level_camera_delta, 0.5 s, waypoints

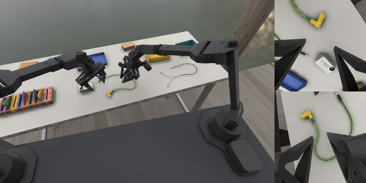R -77 593 536, -47 87 -12, -31 -4 95, 32. L -208 596 495, 14 99 3, -67 12 -74, 66. Camera 1499, 0 80 61, 100 0 0

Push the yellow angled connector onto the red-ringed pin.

R467506484500500500500 L438494509491433483500
